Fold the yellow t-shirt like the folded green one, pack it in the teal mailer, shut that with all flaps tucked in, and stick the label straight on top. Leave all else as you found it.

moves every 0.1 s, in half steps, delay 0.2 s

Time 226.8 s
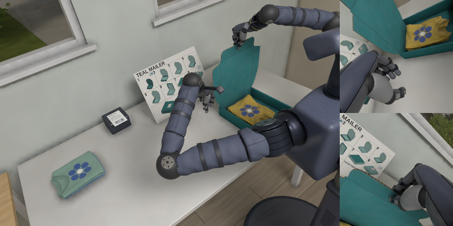C540 R560636523489598517444479580000t515538625i520551626m504552624r487552622l472553609e656618507 L517675461500600500454500411026t515474625i521432625m504432625r487433622l473431609e476662376

R507502492515500513500
R509504490519502514500
R509506490523502515500
R507506490525500515500r500497499
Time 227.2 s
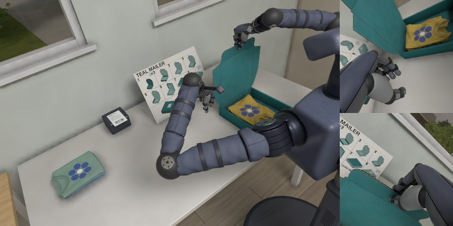C540 R561636522484596523445472579000t515538625i520551626m504552624r488552622l472553609e660619508 L517675461500600500454500411026t515474625i521432625m504432625r487433622l473431609e476662376

R507508490524500517500
R509510490526500518500e520512504
R509512490528500519500e518512503
R507514492529502521500e510522507
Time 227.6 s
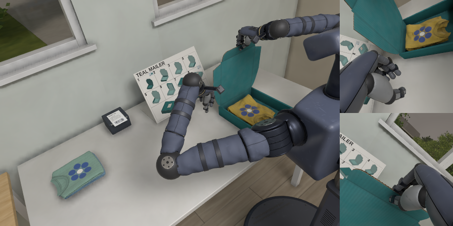C540 R563637520472587540450451571000t514538625i520551626m504552624r487552622l472553609e664621508 L517675461500600500454500411026t515474625i521432625m504432625r487433622l473431609e476662376

R507516492529502521500e506524508
R506516493529500521500
R506516493529500521500
R506518493528500519500
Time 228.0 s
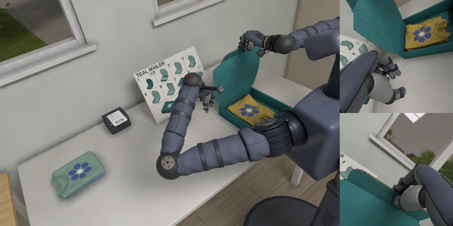C540 R564638518460571558459430559000t514538625i520551626m504552624r487552622l472554609e667625509 L517675461500600500454500411026t515474625i521432625m504432625r487433622l473431609e476662376

R504518495526500518500
R503516497524500517500e490526505
R503516497522500517500e492524506
R503514497521502514500e491524508
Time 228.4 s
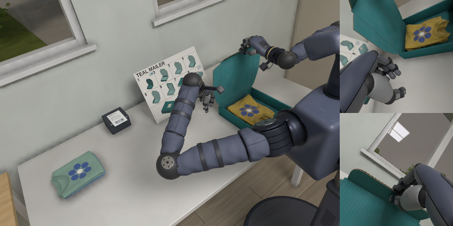C540 R565640516451552570470414542000t514538625i520551626m504552624r487552622l472554609e667631511 L517675461500600500454500411026t515474625i521432625m504432625r487433622l473431609e476662376

R502514499518502511500e488522505
R500512500514500510500e494520505
R499508502508500507500e497514503
Re498506501
